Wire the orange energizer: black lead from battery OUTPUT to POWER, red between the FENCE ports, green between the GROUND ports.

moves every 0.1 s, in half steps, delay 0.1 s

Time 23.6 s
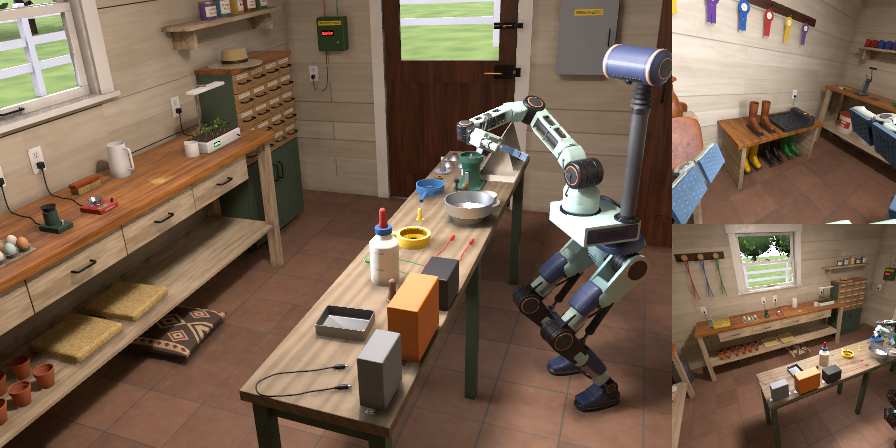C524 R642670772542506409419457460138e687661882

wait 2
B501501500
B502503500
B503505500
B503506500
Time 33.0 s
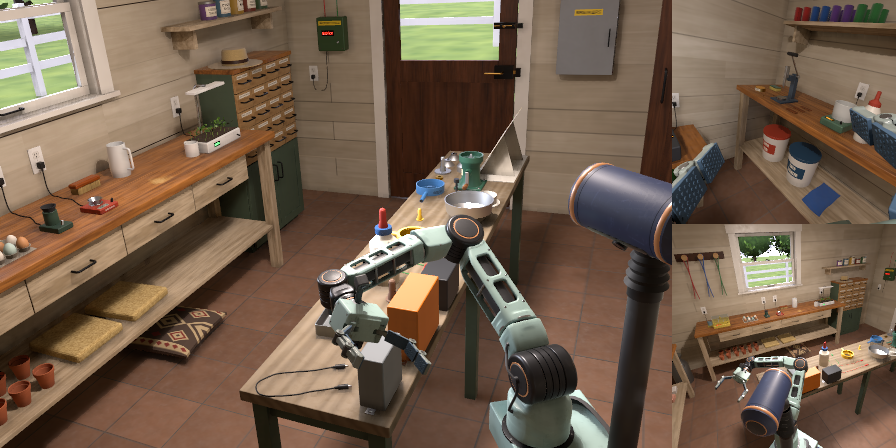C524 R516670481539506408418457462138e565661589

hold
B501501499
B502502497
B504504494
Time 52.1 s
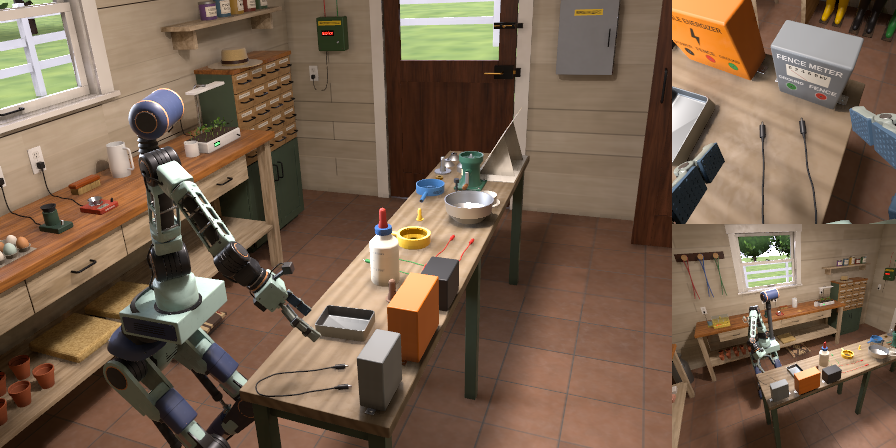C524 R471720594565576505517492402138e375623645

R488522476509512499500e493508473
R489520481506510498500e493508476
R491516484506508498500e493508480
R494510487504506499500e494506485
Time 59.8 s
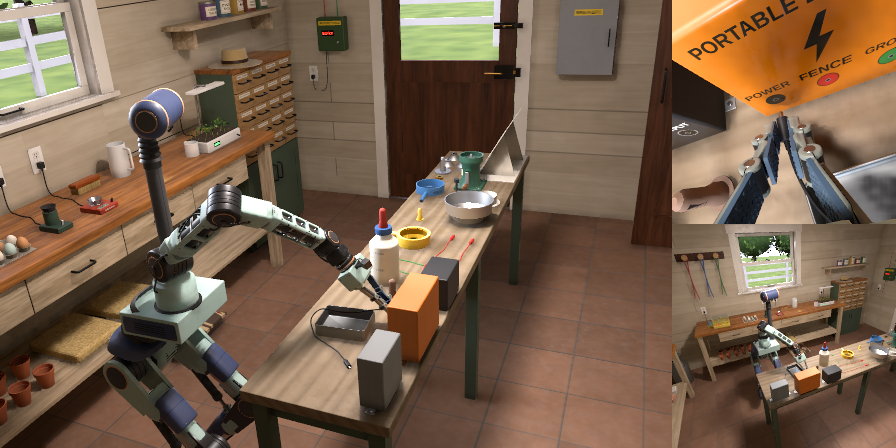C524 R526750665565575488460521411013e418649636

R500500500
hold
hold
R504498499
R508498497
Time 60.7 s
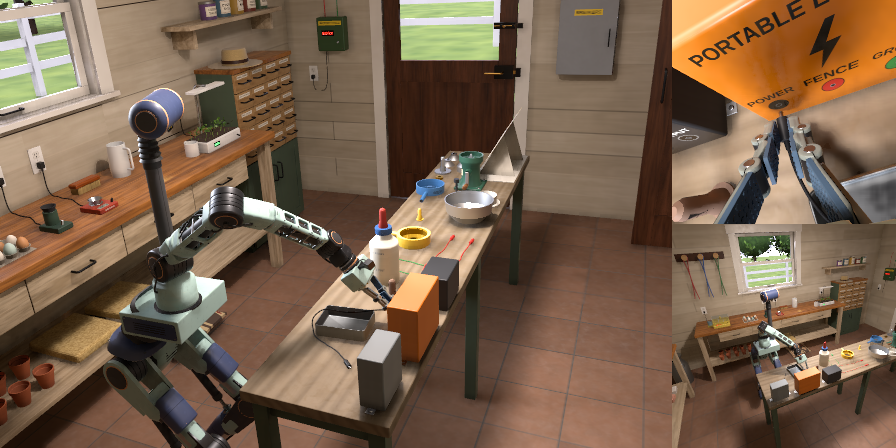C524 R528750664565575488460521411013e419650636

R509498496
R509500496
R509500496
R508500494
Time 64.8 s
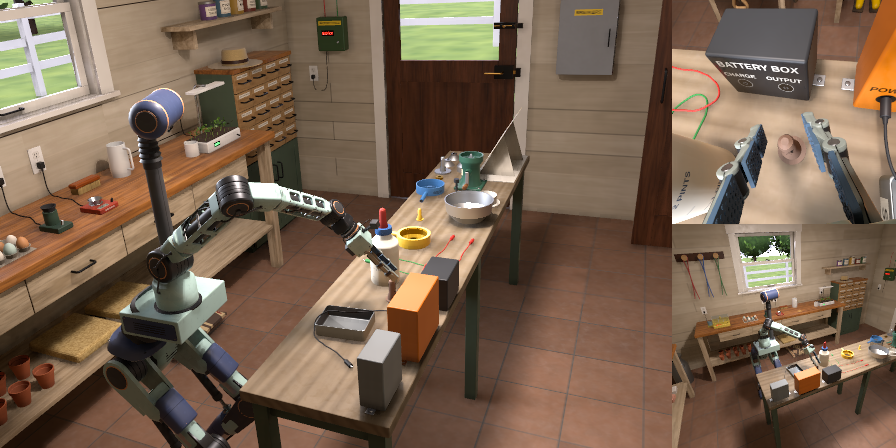C524 R530737698564577500501499400046e422647649

R500500500
hold
R502502499e501506492
R500514500
R498528501
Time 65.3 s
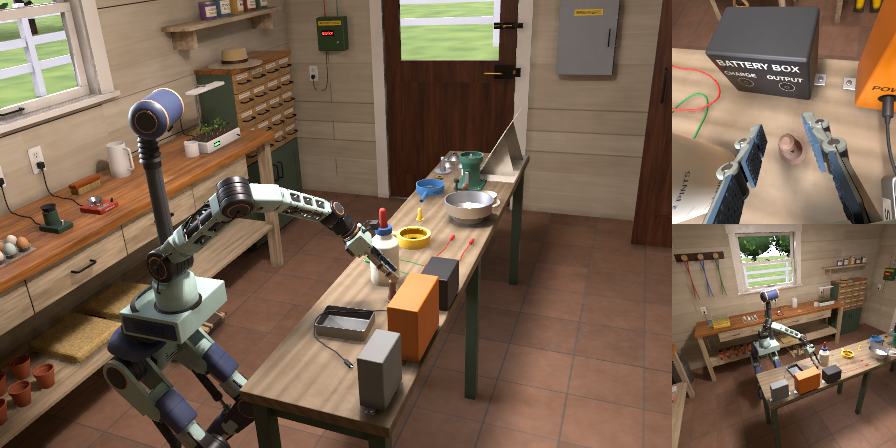C524 R530738698564577500501500400046e423647648

R497536502502498499500
R497542502
R498536501500500500500
R498526504
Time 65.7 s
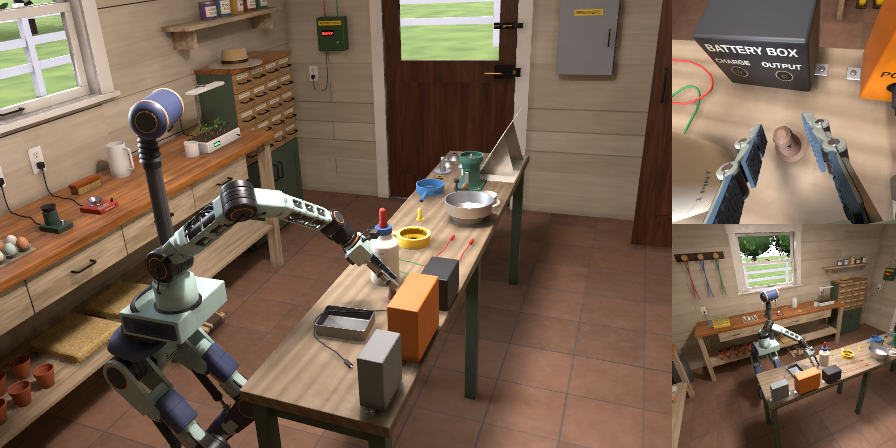C524 R529747698564577501501500400046e426651648

R498512501
hold
R499500498
R499500498500500500473
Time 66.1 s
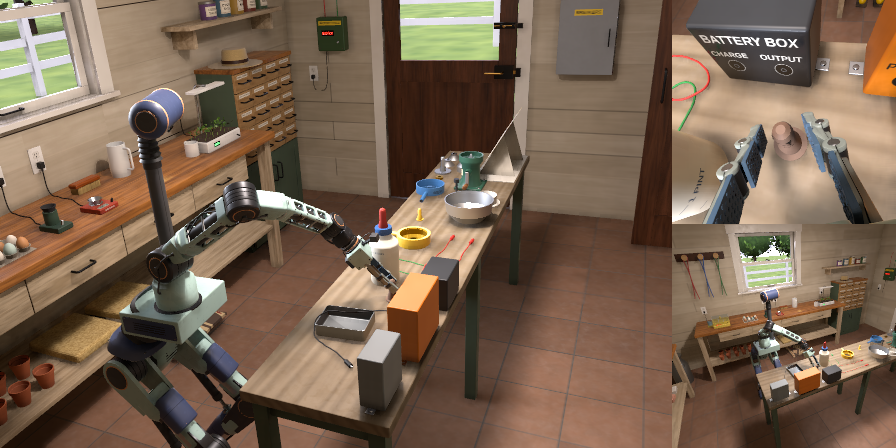C524 R529748698564577501501500400046e426651649

R500500500
hold
hold
hold
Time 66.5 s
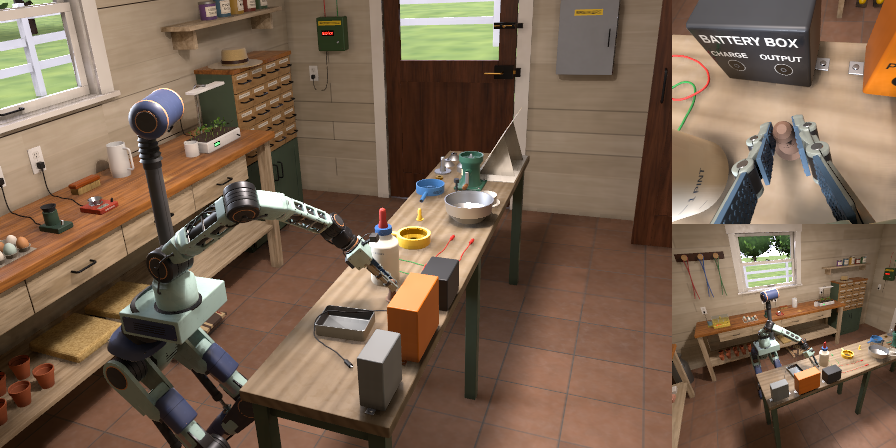C524 R529748698564577501501500400022e426651649

hold
hold
hold
R493490490
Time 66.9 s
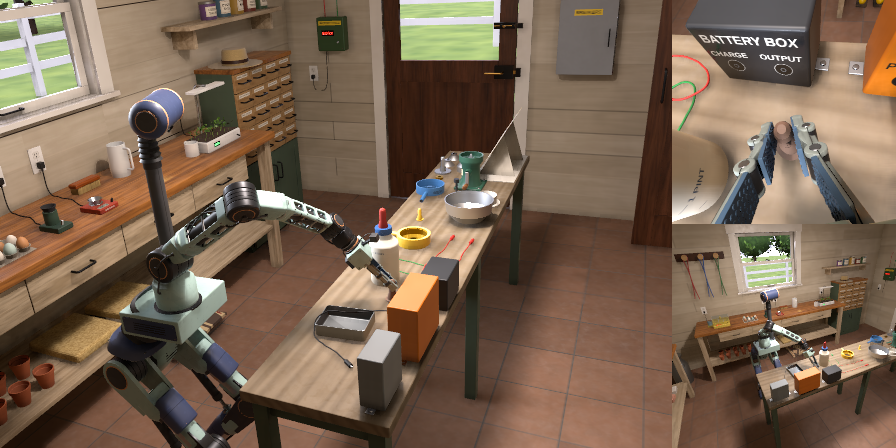C524 R529748698564577501501500400021e426651649

R484480482500502500500
R472482471
R466498466
R474512470
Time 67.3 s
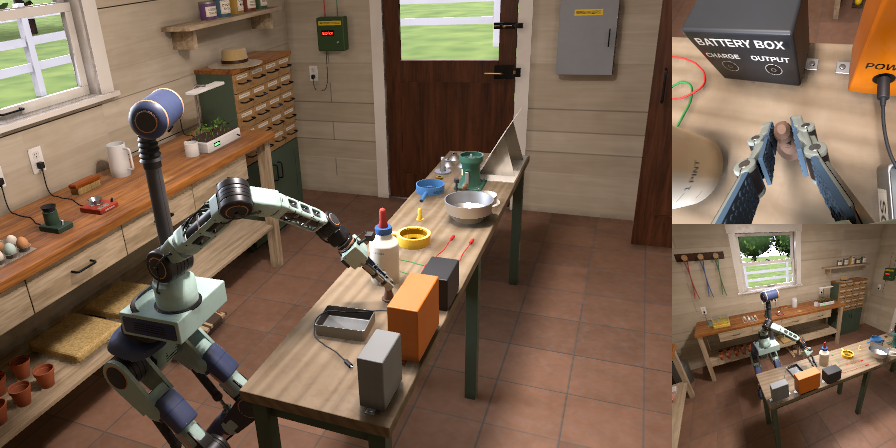C524 R524746693564577500500500400020e421646646

R486518483
R494512495
R499504498500500500526
hold
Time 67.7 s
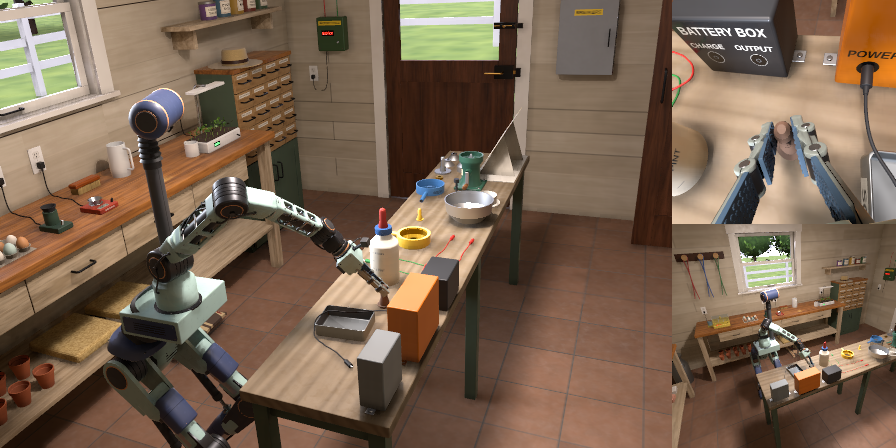C524 R522748690564577500500500400020e420646645

hold
hold
hold
hold
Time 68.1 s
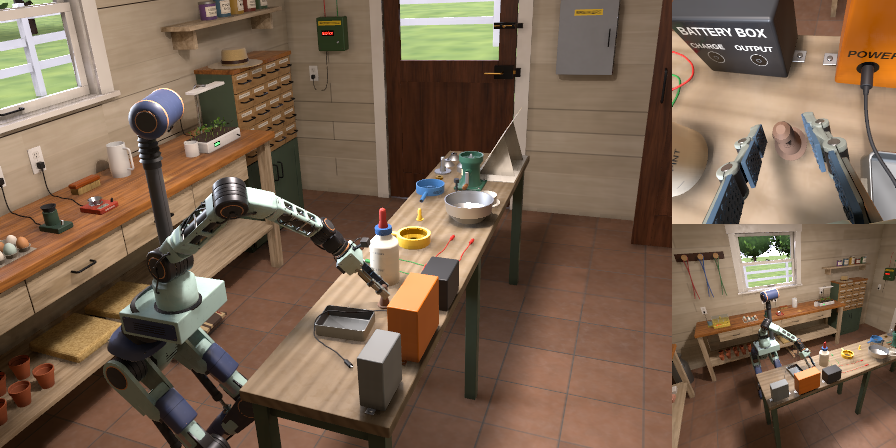C524 R522748690564577500500500400046e420646645

R500498500
R500484500
R500470500
R500458500
R500456500e480484497
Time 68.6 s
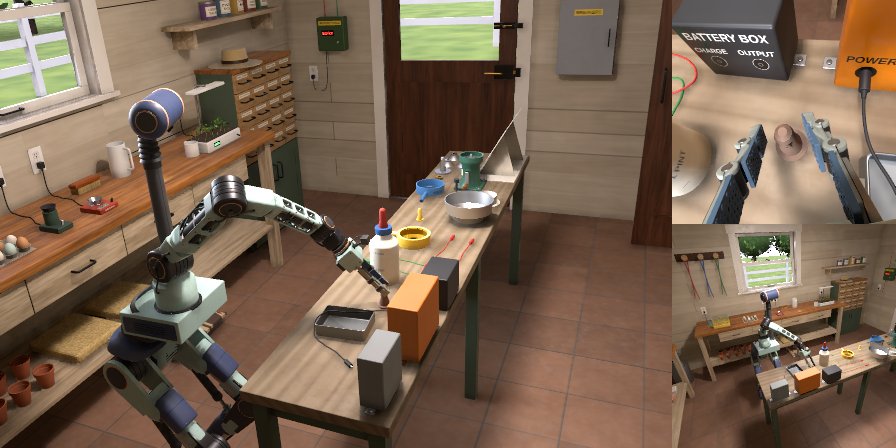C524 R522745691564576500500500400046e418644645

R500460500
R502472499
R503486500
R500496500
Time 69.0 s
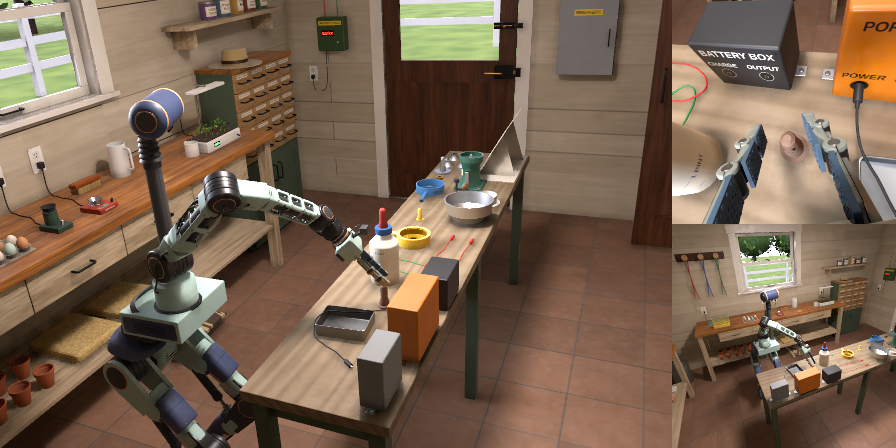C524 R522736691564577500500500400046e415641645

hold
hold
R496496483
R487492465500500500497
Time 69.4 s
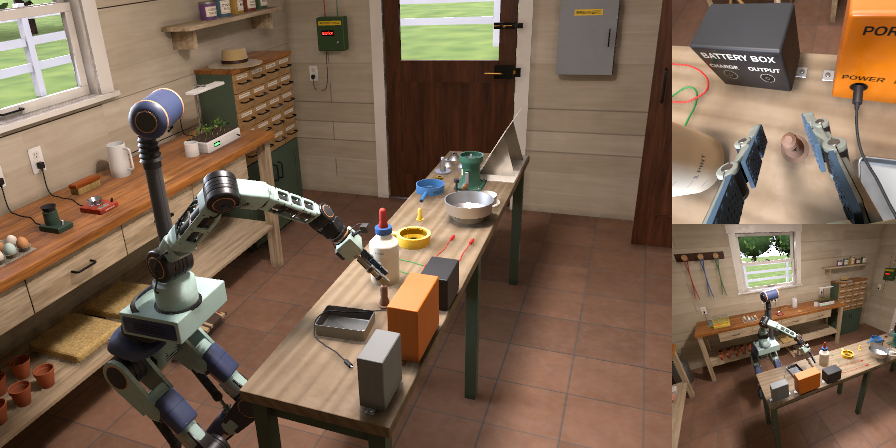C524 R522736690564577500500500400046e414641644

R479488443501506502500
R474484433503512505496
R472484422506522505500
R469486414507532507500
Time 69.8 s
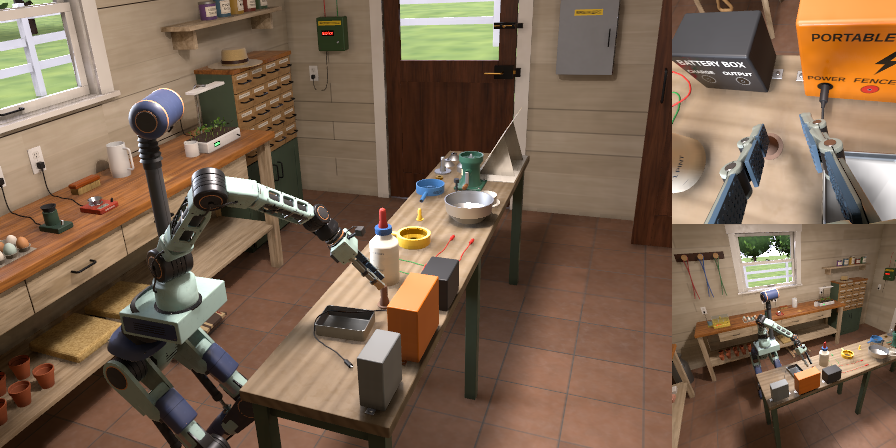C524 R516733675562578496491503400041e405636641

R467492413507536507500
R468498410509538506496e466488487
R468508410510538503500
R466516411508538504500
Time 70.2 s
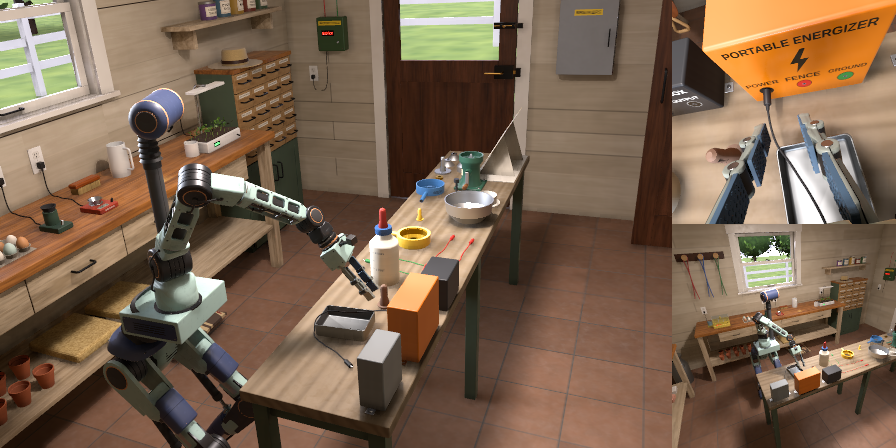C524 R509732656557581485464509407037e398633638

R465522419505536504500
R466528421503538505497
R467528426502538506500
R469528432499538508500
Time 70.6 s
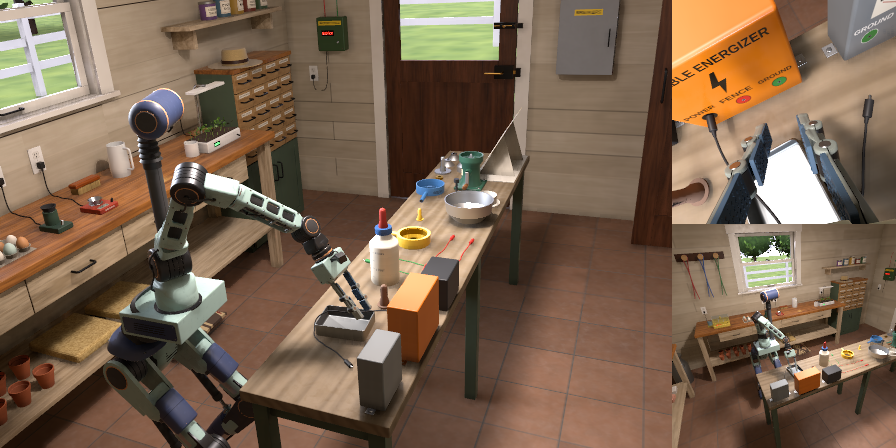C524 R502738638549583474439511421034e396632638

R469528436497538510500e520512493
R470528438495538511500
R473530441494534509500
R476532449495530506500
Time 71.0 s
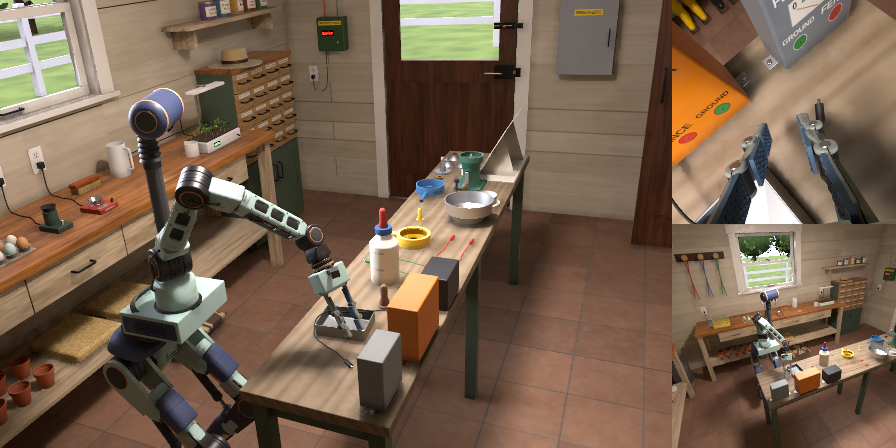C524 R496743626536585462422505438034e399634637

R478538455495524506500
R482542464496516505500
R490536475497508502500
R492526486
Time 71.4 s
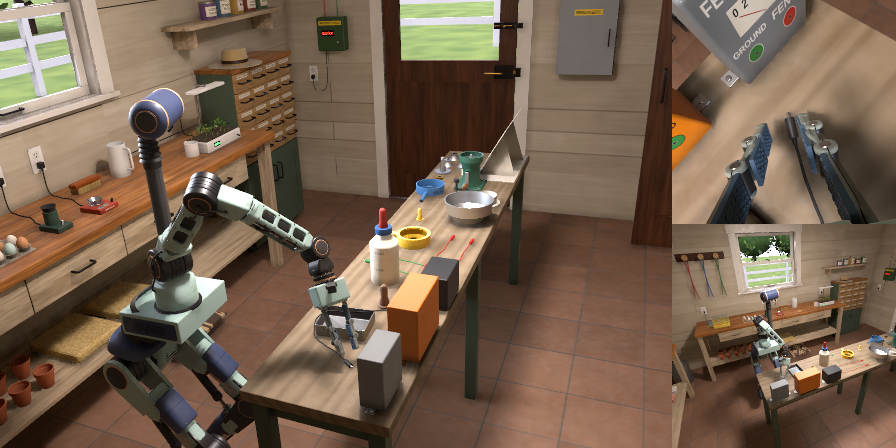C524 R492751617526585454413500451034e405638636

R495514493
hold
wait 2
R500504500
R500508500
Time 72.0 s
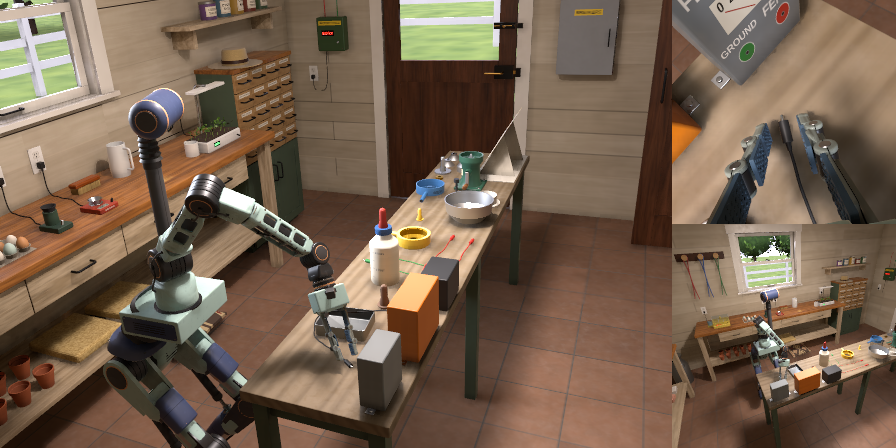C524 R491754616526585454413500451034e406640635

R500510503
R500510503
R498510501
R500510500
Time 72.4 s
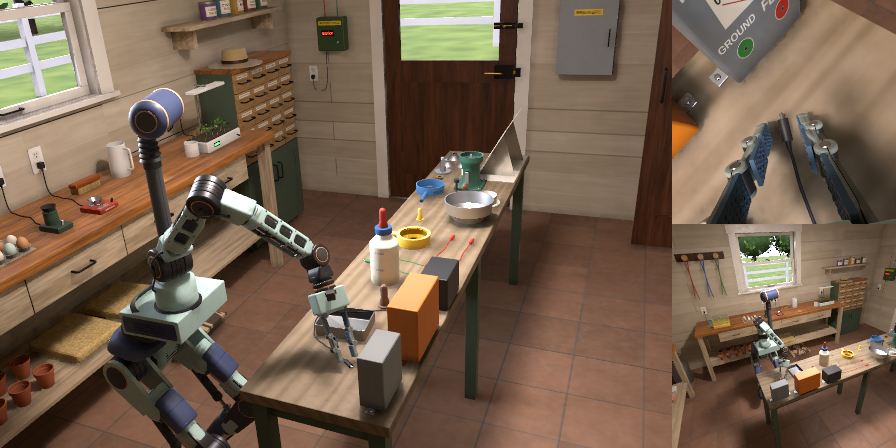C524 R491756616526585454413500451034e407641635

R500510500
R500510500
R500510500
R500510500
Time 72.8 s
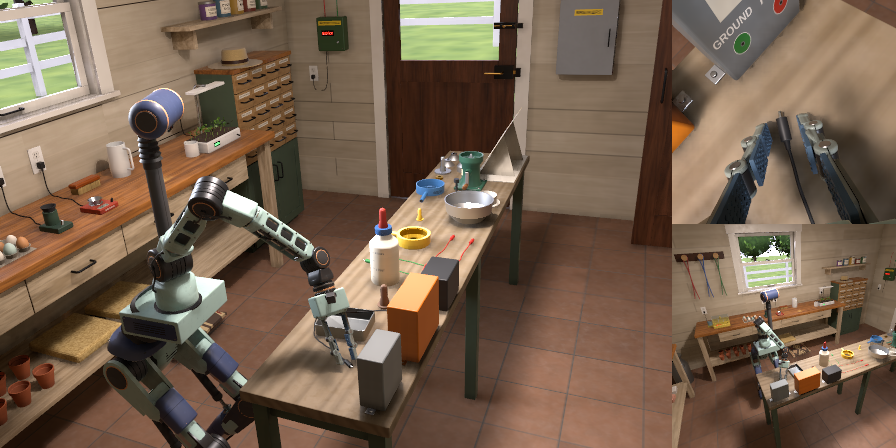C524 R491758616526585454413500451034e408642635

R500508500
R498506501
R498506501
R500500500
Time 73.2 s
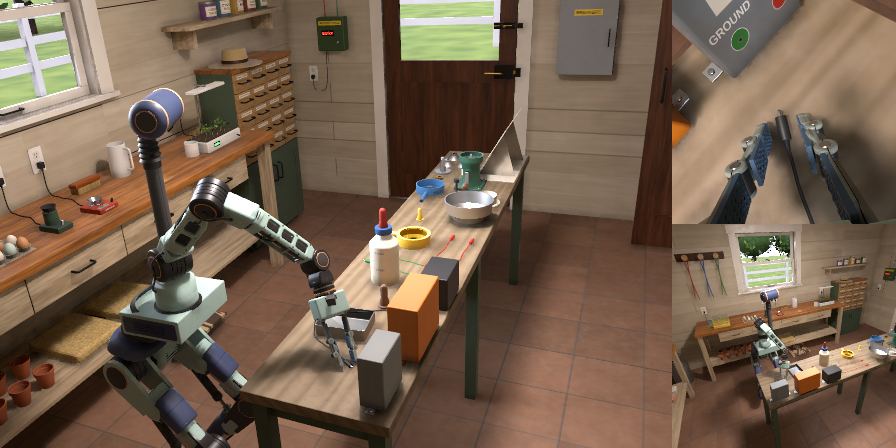C524 R491759616526585454413500451034e409642634

hold
hold
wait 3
R500500500500500500466
hold
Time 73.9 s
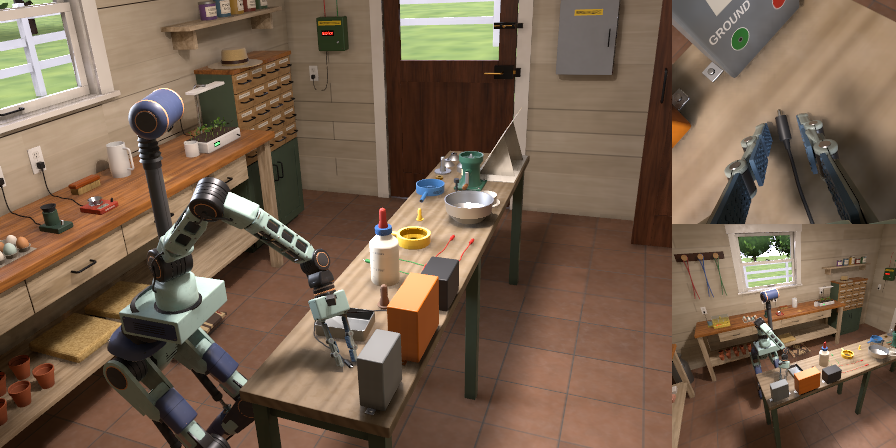C524 R491759616526585454413500451034e409642634

hold
hold
hold
hold
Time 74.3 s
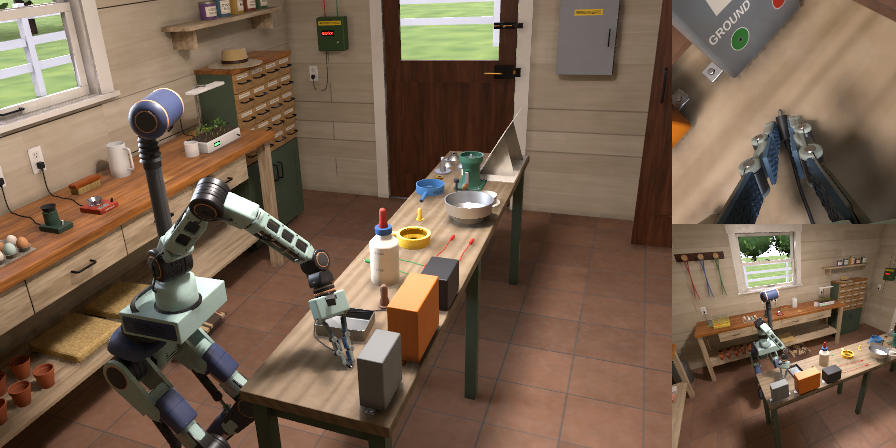C524 R491759616526585454413500451013e409642634

hold
hold
R498484504
R495468511
R491450521502498499500
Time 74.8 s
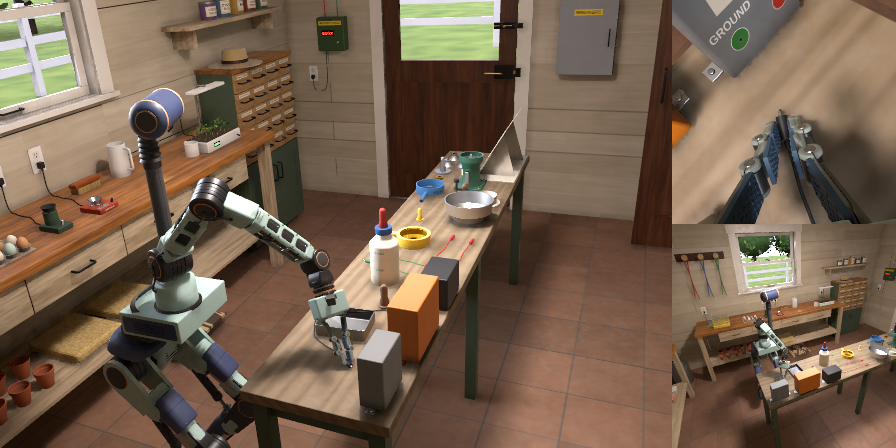C524 R491757617526585454413500451013e407640636

R489442533502496496500
R481438553505492494500
R473440573507486493500
R471446587510480490500
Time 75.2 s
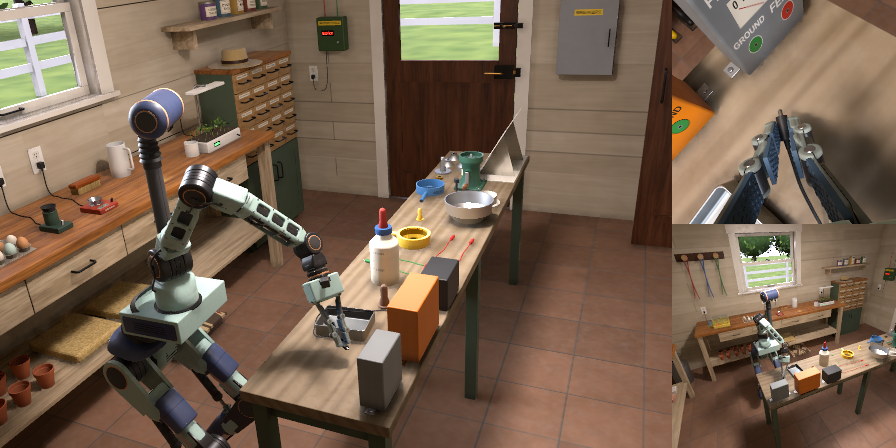C524 R487745626531585457415505447013e396630643

R473452593514474488500
R477456595515472487500
R482458599514472488500
R490460600512474489500
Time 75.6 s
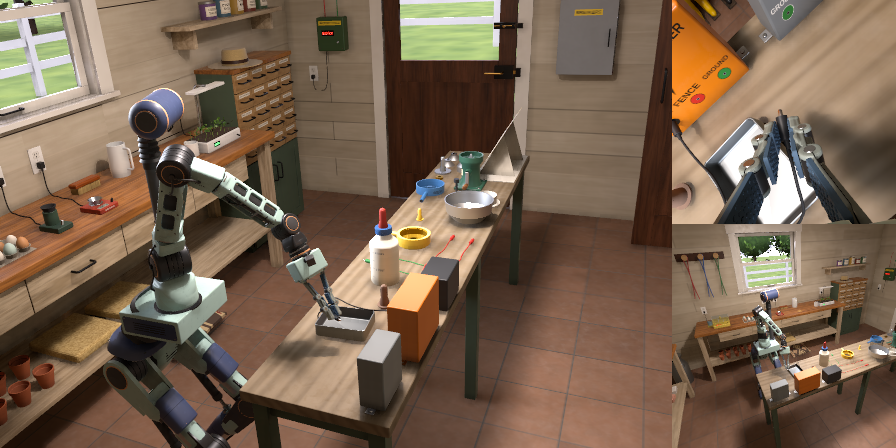C524 R482734646546584472428517433013e380620657

R501462602513474491500e455482544
R514466603511474492500e477492519
R526474599508476494500
R544482596507478495500
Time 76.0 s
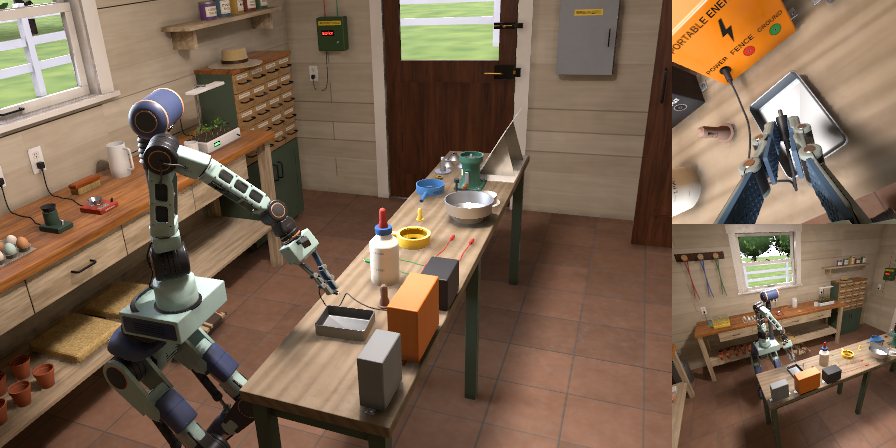C524 R482727668556582488443527422013e374618663

R560492588505480497500
R576504576500482497500
R586512562496484498500
R590518551496486498500
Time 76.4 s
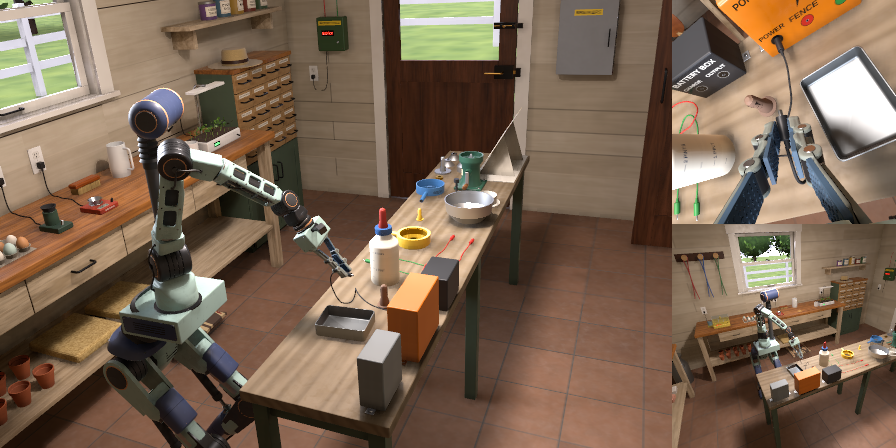C524 R494725684558582496453529416013e386621656

R596520545496488498500
R596524542494490499500
R597526539494494499500e597566502
R598530534494498499500
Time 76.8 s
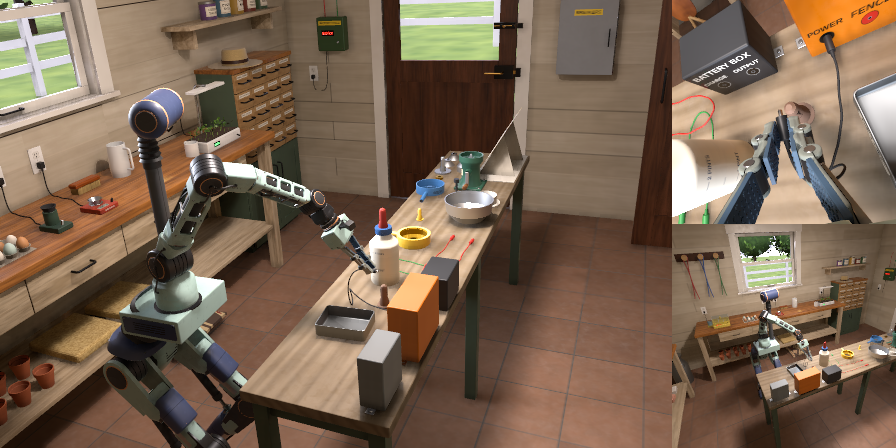C524 R517731696557582498462525411013e414637653

R592536526496502501500
R579548510
R565556495497502500500
R551552488
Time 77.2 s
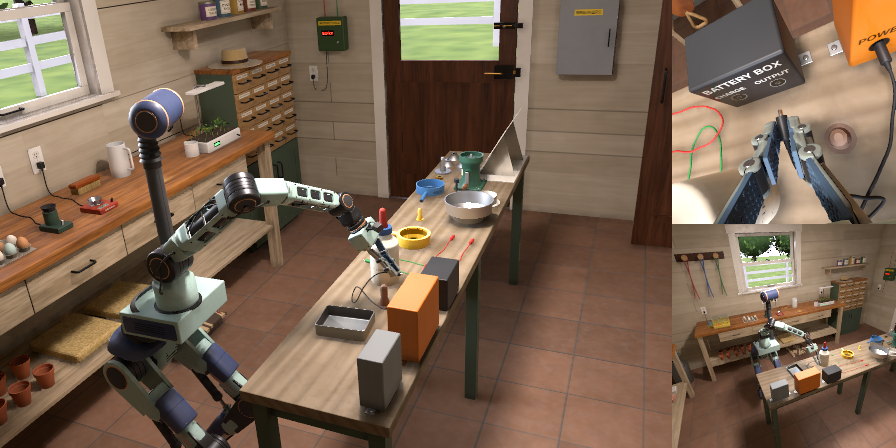C524 R533738701555583496461522411013e427649657

R538542488
R526530489
R517524490500502500500
R508512494
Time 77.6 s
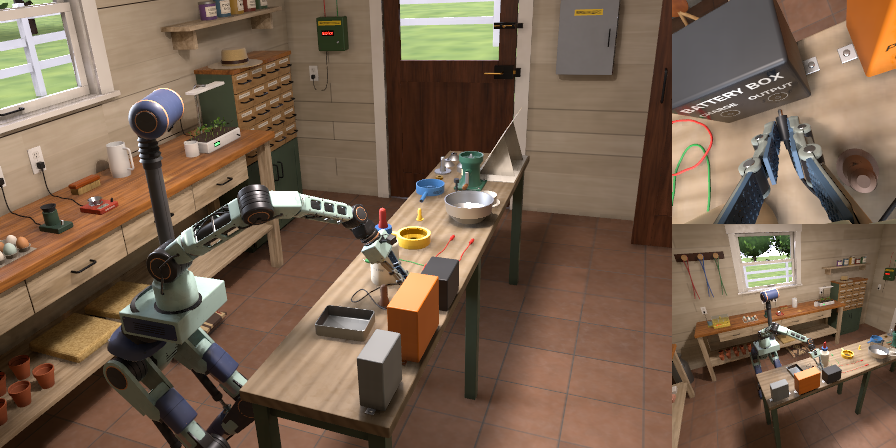C524 R542749699556583495460521411013e435659658

hold
hold
hold
hold
R504500499
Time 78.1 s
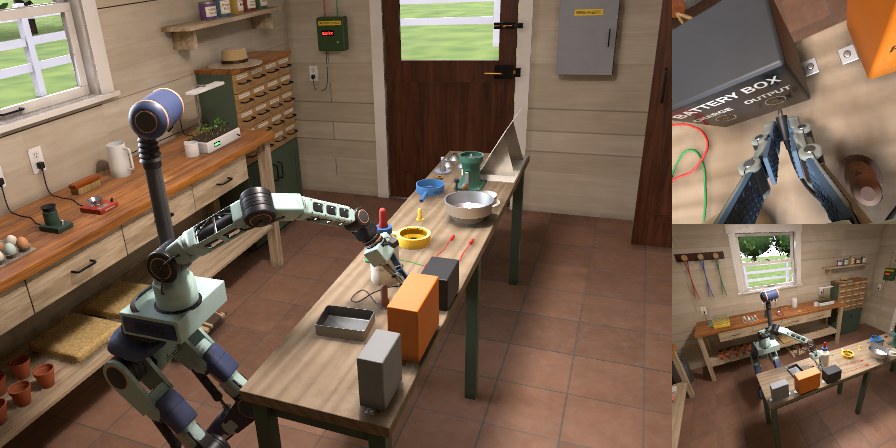C524 R543750698555583494460521411013e435659658

R509500499500498500500
R512500499
R510498497
R510498497
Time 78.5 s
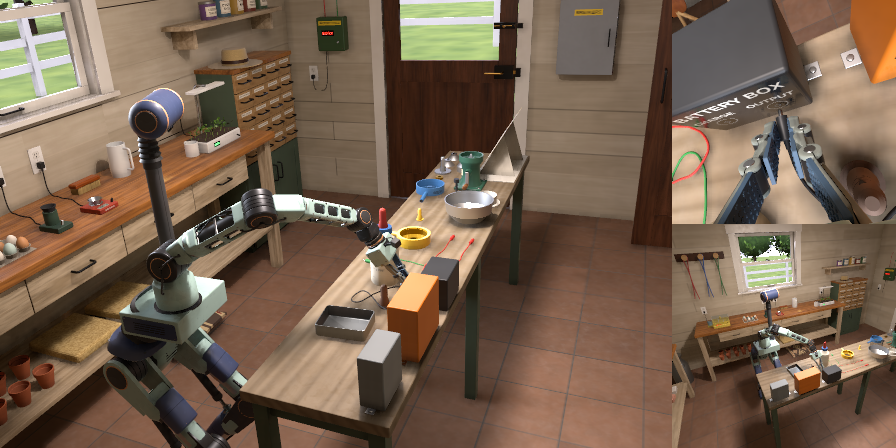C524 R545750698555583495461520410013e436661658

R509500496
R508502497
R509500496
R509500496
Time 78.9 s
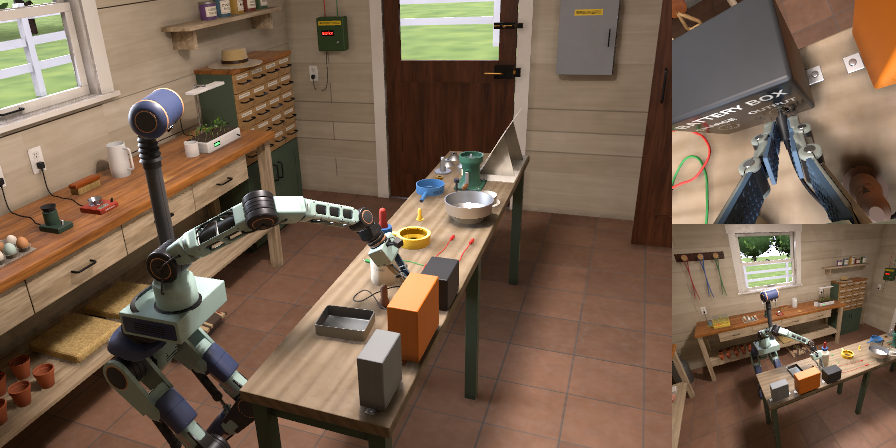C524 R546749697555583495460521410013e437662658

R510500493500500497500
R513500491
R514500488
R516500488
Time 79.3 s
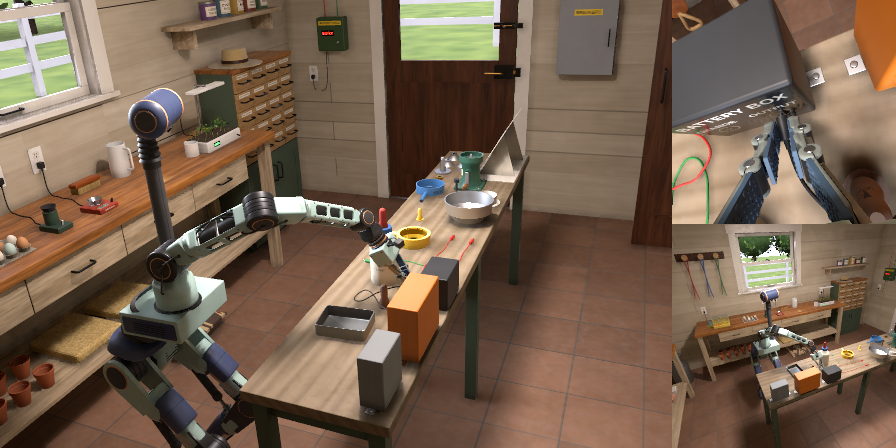C524 R547749697555583496461521410013e437663658

R518500487
R520500486
R517500486
hold
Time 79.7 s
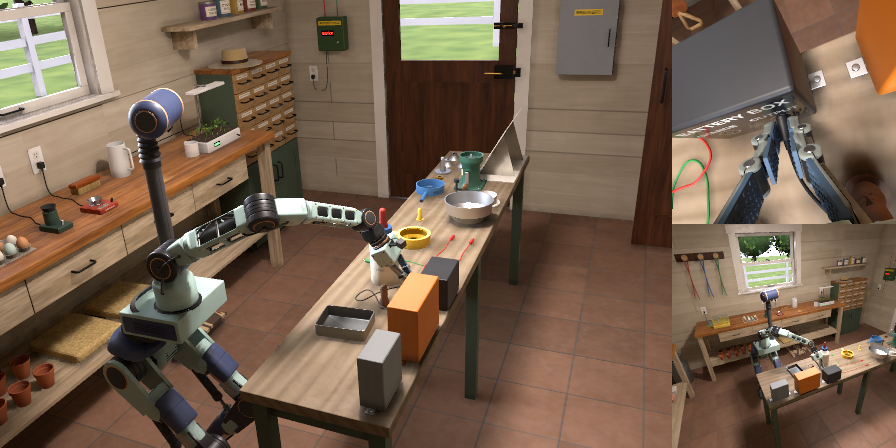C524 R548750697555584496461521410013e438664658

hold
R515498487497502495500
hold
hold
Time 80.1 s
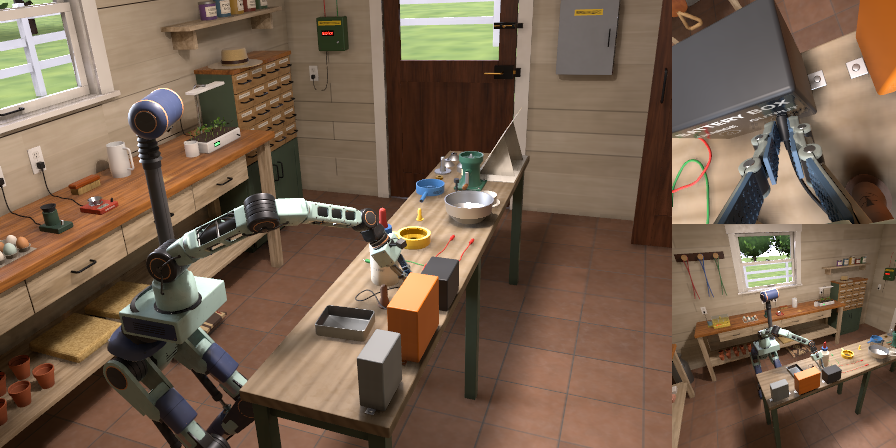C524 R548750697555583495461521410013e438664658

R511498487
R509498491
R504500495
R500500497
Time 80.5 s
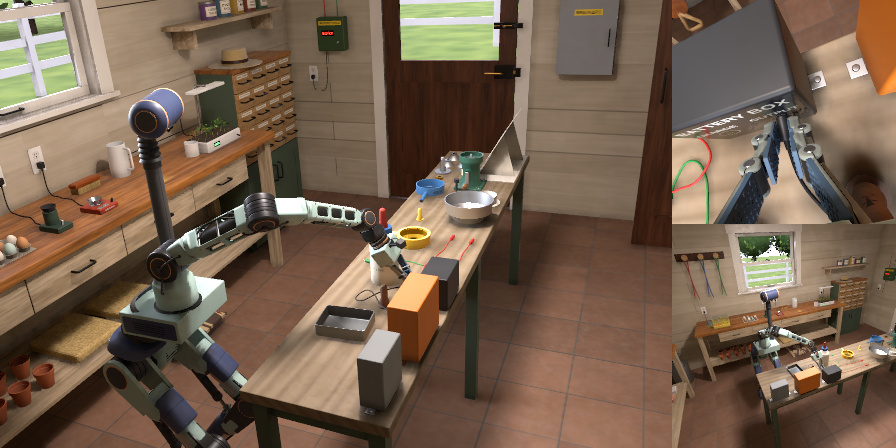C524 R548750697556583495461521410013e438663658

R497500500
R496500501
R494500502
hold
